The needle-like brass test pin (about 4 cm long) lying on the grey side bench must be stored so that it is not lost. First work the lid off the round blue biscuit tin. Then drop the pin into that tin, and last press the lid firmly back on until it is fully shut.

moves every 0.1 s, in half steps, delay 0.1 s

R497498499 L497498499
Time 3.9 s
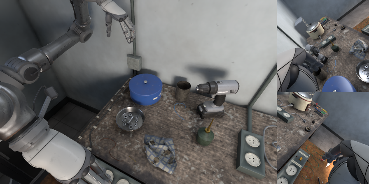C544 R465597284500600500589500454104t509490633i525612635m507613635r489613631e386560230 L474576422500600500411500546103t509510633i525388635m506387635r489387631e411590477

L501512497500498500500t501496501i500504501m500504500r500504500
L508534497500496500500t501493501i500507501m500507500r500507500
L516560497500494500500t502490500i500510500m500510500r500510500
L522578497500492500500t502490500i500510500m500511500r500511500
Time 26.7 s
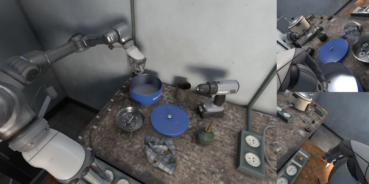C544 R464597285500600500589500454104t509490633i525612635m507613635r489613631e386560230 L493630426500600499421501562000t519454622i519442624m507451568r489453560e402610482

Lt501492497
L497498499502500499500
hold
L506508498t501492496
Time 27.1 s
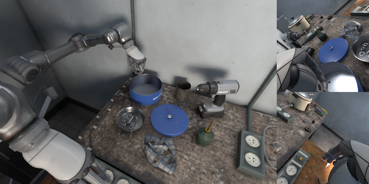C544 R465597284500600500589500454104t509490633i525612635m507613635r489613631e386560230 L493631426500600500421500562000t519454622i519442624m507451568r489453560e402610482

L519522494t501492496
L533540491t501492496
L540558488t501492497
L539572489t501492497
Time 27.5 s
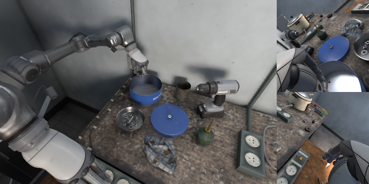C544 R464597284500600500589500454104t509490633i525612635m507613635r489613631e386560230 L496634425500600500421500562000t519454622i519442624m507451568r489453560e404610481

L529582492499498498500t501492497
L517584494t501492497
L506580498t501492497
L499566498t501492497
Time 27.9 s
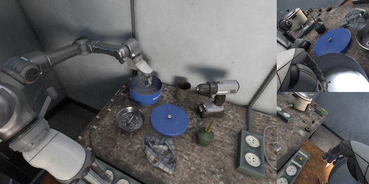C544 R465597284500600500589500454104t509490633i525612635m507613635r489613631e386560230 L504651423499600501421499561000t519454622i519442624m507451568r489453560e408615478

L497550499
L497530499t501492496
Lt501492496
L496500499t501492497
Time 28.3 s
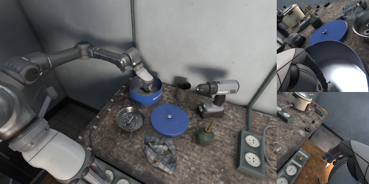C544 R465597284500600500589500454104t509490633i525612635m507613635r489613631e386560230 L505664423500600500421500561000t519454622i519442624m507451568r489453560e407621477

Lt501492497
Lt501492497
Lt500498498i501504498m500501505r500502504
Lt500502500i500499500m500501504r500503507
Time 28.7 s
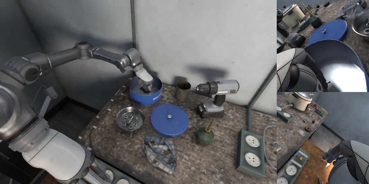C544 R465597284500600500589500454104t509490633i525612635m507613635r489613631e386560230 L505665423500600500421500561000t519454622i519442624m507451568r489453560e407621477

Lt499505500i499496500m500501508r500503507
Lt499507500i499493500r500501506
L497486499t499510500i499491500r500500504
L497468499t498511500i499490500m500500502
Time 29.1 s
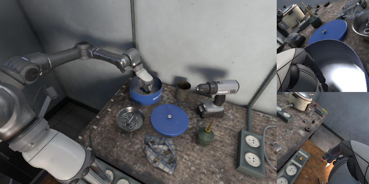C544 R465597284500600500589500454104t509490633i525612635m507613635r489613631e386560230 L505665423500600500421500561000t518459622i519438624m507453575r489457568e407621477

L497444499t498511500i498489500m500500502
L496422499t499508500m500500502r500500501
L488408502t499505500i499496500m500500503
L475404507
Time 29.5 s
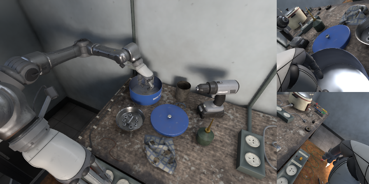C544 R465597285500600500589500454104t509490633i525612635m507613635r489613631e386560230 L505656423500600500421500561014t516470622i517427624m507453578r489457571e407616478

L463416510
L460436512
L467460509
L483482506
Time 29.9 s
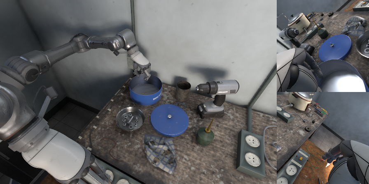C544 R464597284500600500589500454104t509490633i525612635m507613635r489613631e386560230 L499637425501600500421501561018t516473622i517425624m507453580r489457571e404610481

hold
hold
L497498499
Lt500501501i500499502m500500501
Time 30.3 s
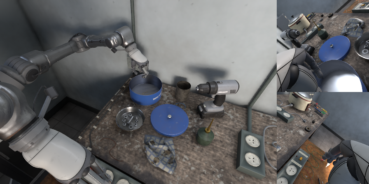C544 R465597284500600500589500454104t509490633i525612635m507613635r489613631e386560230 L497635426500600500421500561018t516473622i517425624m507453580r489457571e403610481

Lt498507506i500491508m499499512r500501505
Lt496519512i502477512m498490534r500499526
Lt494530510i504469509m498460550r498471554
Lt495528505i507475503m500444542r497441553
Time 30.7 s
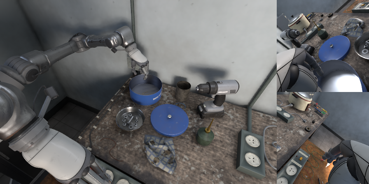C544 R465597285500600500589500454104t509490633i525612635m507613635r489613631e386560230 L497635426500600500421500561041t513486632i518407635m506449604r489458588e403610481

Li506487499m501452520r499433531
Lt499508498m502473502r502463508
Lm501486499r502483499
Lr501493499
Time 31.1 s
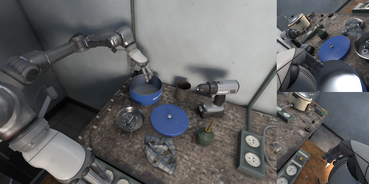C544 R465597284500600500589500454104t509490633i525612635m507613635r489613631e386560230 L497635425500600500421500561101t509509633i524388635m506394635r488393633e403610481

hold
L501498491t501494501i500502500m500506500r500502499
L511502469t501491501i500505500m500510500r500507500
L521506444t502489501i500508500m500512500r500510500
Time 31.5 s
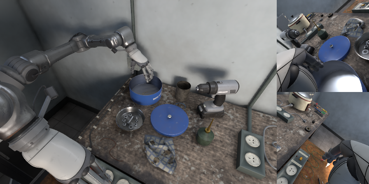C544 R464597285500600500589500454104t509490633i525612635m507613635r489613631e386560230 L497635424500600500421500561099t509507633i524390635m507391635r488390631e404610481

L531510424t502489500i500509500m500511500r500510500
L538512413t502489500i500510500m500511500r500511500
L540512408t502489500i500511500m500511500r500511500e569488460
L540512406497500499500t502489500i500511500m500511500r500511500e576520449
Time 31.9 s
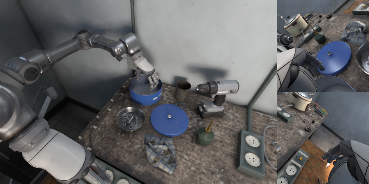C544 R465597284500600500589500454104t509490633i525612635m507613635r489613631e386560230 L505638408499600501421499561072t512493634i524402635m507406635r488403632e414602476

L539512404t502489500i501511500m500511500r500511500
L539512404t502490500i501511500m500511500r500511500
L537512405t501491500i500511500m500511500r500511500
L534510414t501491500i500511500m500505500r500511500
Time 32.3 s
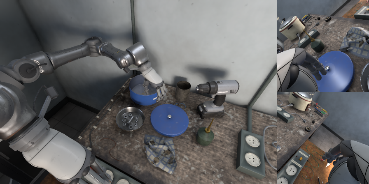C544 R465597285500600500589500454104t509490633i525612635m507613635r489613631e386560230 L514642388499600501421499561045t514480634i525416635m507420635r488417632e430608465

L527506430t500497500i500505500m500505500r500505500
L519504451t500498500i500505500r500504500
L508500474t500502500i500501500m500501500
L499498492t500496499i500504499m500500499
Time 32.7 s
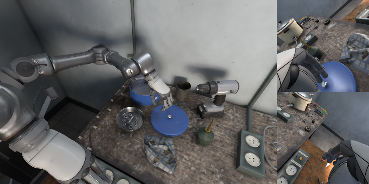C544 R465597284500600500589500454104t509490633i525612635m507613635r489613631e386560230 L520643375499600500421499561033t514474634i525425635m506426635r489425632e440615453

Lt500499500i500502500m500501500
Li500501500m500501500
L504504499t500496500i499502500m500502500
L521518499t500499500i499500500m500500501
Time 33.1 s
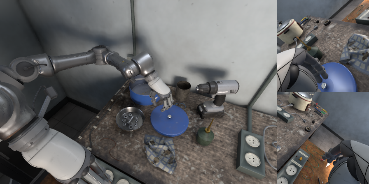C544 R464597284500600500589500454104t509490633i525612635m507613635r489613631e386560230 L520644375500600500421500561030t515473634i525427635m506427635r489426632e441616452

L539534497t500498500i500502500m500501500
L552546497t500501500i501499500m500499500
L552550497
L539554497
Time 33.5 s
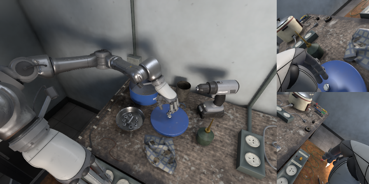C544 R465597284500600500589500454104t509490633i525612635m507613635r489613631e386560230 L529652375499600500421499561028t515471634i525428635m506427635r489426632e443619447

L521550499
L508538499
L500524500
L497510499
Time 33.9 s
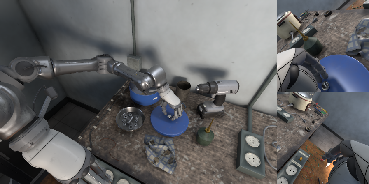C544 R465597284500600500589500454104t509490633i525612635m507613635r489613631e386560230 L534661375499600500421499561029t515472634i525427635m507426635r489426632e445625443

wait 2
Lm500501500r500502500
Lt500497500i500504500m500504500r500505500
Lt501496500m500505500r500506500
Li500504500m500505500r500506500
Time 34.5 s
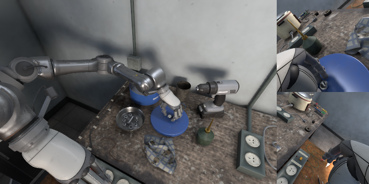C544 R465597284500600500589500454104t509490633i525612635m507613635r489613631e386560230 L534663375500600500421500561029t515472634i525427635m506427635r489427632e444626442

Lt500497500i500504500m500505500r500506500
Lt500497500i500504500m500505500r500506500
Li500504500m500500499r500506500
Lt500497500i500505500m500499500r500506500
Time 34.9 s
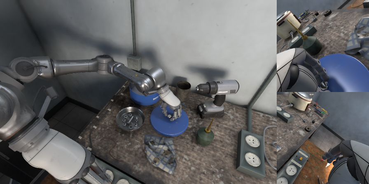C544 R465597284500600500589500454104t509490633i525612635m507613635r489613631e386560230 L534663375500600500421500561018t516467634i525433635m506433636r489436632e444626442

Lt500502500r500506500
Lt500498499i499501499m500502500r500499500
L497494499t500493498i499503498m500503499
L497486499t501491498i499503498m500503499
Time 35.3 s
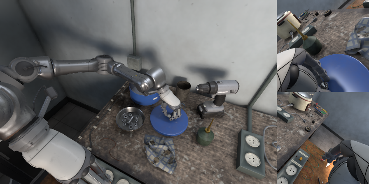C544 R465597284500600500589500454104t509490633i525612635m507613635r489613631e386560230 L534663375500600500421500561017t516467634i525436636m507433635r489442632e444626442

L497474499t500494499
L497462499t500494499i499504499m500503499
L497450499t500494499i499505499r500501500
L498446501t500492498
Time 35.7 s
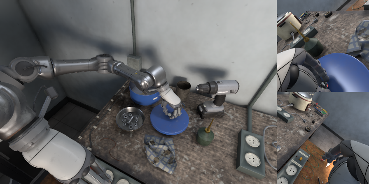C544 R465597285500600500589500454104t509490633i525612635m507613635r489613631e386560230 L534659375500600500421500561014t516465634i525435635m507434635r489439632e445624443

L498462501t500490497i499506498m500503499
Lt500489497i499506498m500504499
Lt500489497
Lt500489497i499507498m500505499
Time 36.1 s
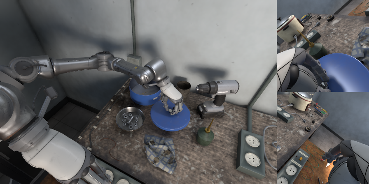C544 R464597284500600500589500454104t509490633i525612635m507613635r489613631e386560230 L534652375500600500421500561014t516465634i525436635m507434635r489440632e446620443

L496492499t500489497r500501500
L496466499t500489497
L495438504t500489497
L486424520500496500500t500489497
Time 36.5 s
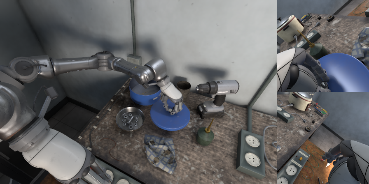C544 R465597284500600500589500454104t509490633i525612635m507613635r489613631e386560230 L534651375500600500421500561013t516465634i525436635m507435636r489440632e446619443

L475428538502492499500t500489497
L461454560503488501500t500489497
L454482575501484502500t500488497
L451496584501482504500t500488497m499505498
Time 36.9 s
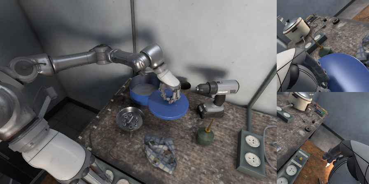C544 R465597284500600500589500454104t509490633i525612635m507613635r489613631e386560230 L531637380500600501419500558013t516465634i525436635m507435636r489441632e443612450

L449498585501482504500t500488497
L448500583501484504500t499489496
L448500583503484503500t499489496
L449500585503482503500t499489496
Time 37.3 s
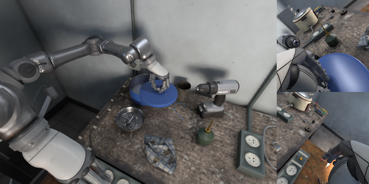C544 R465597285500600500589500454104t509490633i525612635m507613635r489613631e386560230 L519636400498600501411498546013t516465634i525436635m506435636r489441632e430605465

L450500583503482503500t499489497i499506498
L454500575501486504500t499489497
L459500565501488504500t499489497
L469508546501490502500t499489497
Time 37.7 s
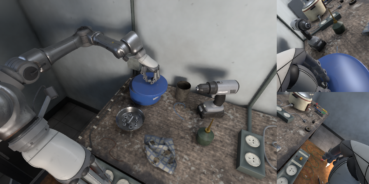C544 R464597284500600500589500454104t509490633i525612635m507613635r489613631e386560230 L509636417497600502406496535013t516465634i525436635m506435635r489441632e415596476

L480512528503494501500t499489497
L490508514t498489497
L495500504t498489497
L496498499501498502500t498489497
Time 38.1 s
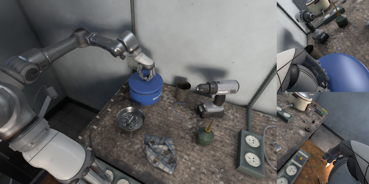C544 R465597285500600500589500454104t509490633i525612635m507613635r489613631e386560230 L505639424496600503405496530013t516465634i525436635m506435635r489441632e409600479

Lt498489497
L496496501500500500500t498489497
Lt498489497
Lt498489497
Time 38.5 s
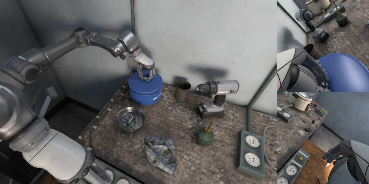C544 R465597285500600500589500454104t509490633i525612635m507613635r489613631e386560230 L505639425495600503405495530013t516465634i525436635m506435635r489441632e409600479

L497498499t498488497
L497504499t497488496
L498510501t497489496
L498514501t497489496i500505498
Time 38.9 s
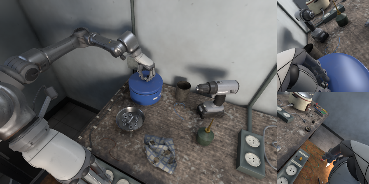C544 R465597284500600500589500454104t509490633i525612635m507613635r489613631e386560230 L505640425495600503405495530013t516465634i525436635m506435635r489441632e409600479

L498516501t497489497
L496514501t497489497
L496510499t497489497i499505499
L496508499t497489497
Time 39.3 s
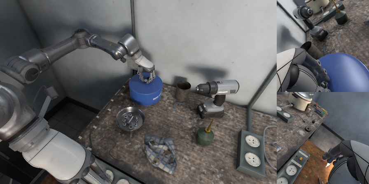C544 R465597284500600500589500454104t509490633i525612635m507613635r489613631e386560230 L505644425495600503405495530013t516465634i526436635m506435635r489441632e409602479

L496506499t497488497
L496506499t497488496i499506498m500506497
L497506499t497488496
L497508499t496488496i499505498
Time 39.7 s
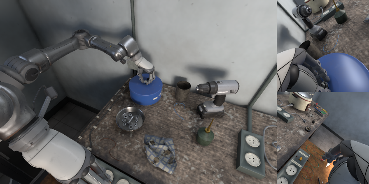C544 R464597284500600500589500454104t509490633i525612635m507613635r489613631e386560230 L505645425496600503405495530013t516465634i525436635m506435635r489441632e408603479

L496510501t496488496i499504499
L496508501t496487496m501504498
Lt496487496
Lt496487496
L496508501501500502500t496487496
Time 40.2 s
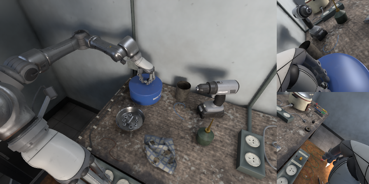C544 R464597284500600500589500454104t509490633i525612635m507613635r489613631e386560230 L505646425496600502405496530013t516466634i525437635m507436635r489441632e408603479

L498498501500500500500t496487496
Lt496487496
Lt496487496
L497498499t496487496
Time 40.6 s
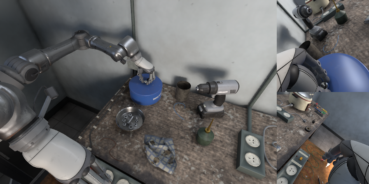C544 R465597285500600500589500454104t509490633i525612635m507613635r489613631e386560230 L505646425496600502405496530013t516466634i525437635m507436635r489441632e408604479

L497496499t496487496
L497496499500500500500t496487496
Lt496487496m499505498
Lt496487496
Lt496487496
Lt496487496
Lt496487496
Lt496487496
Lt495487496
L496500499t497493498i500502499m500503499
L496506499t500499500i500501500m500501500
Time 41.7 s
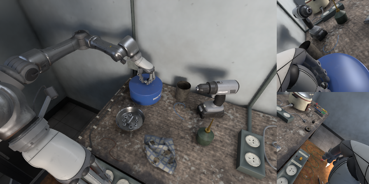C544 R465597284500600500589500454104t509490633i525612635m507613635r489613631e386560230 L505646425496600502405496530013t516466634i525437635m506436635r489441632e408604479

L496508499501500502500t500501500i500499500m500499500r500499500
hold
Lt500501500i500498500m500498500r500498500
Li500497501m500498500r500498500
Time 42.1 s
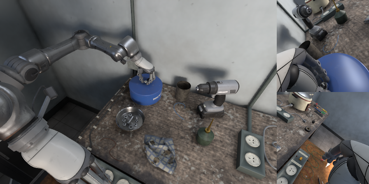C544 R464597284500600500589500454104t509490633i525612635m507613635r489613631e386560230 L505646425496600502405496530015t516467634i525437635m506435635r489440632e408604479

Lt499504500i500493501m500494501r500495500
Lt499508500i500486501m500488501r500490500
L496508501t498510500i500480501m501483501r500484500
Lt498510500i500474501m501479501
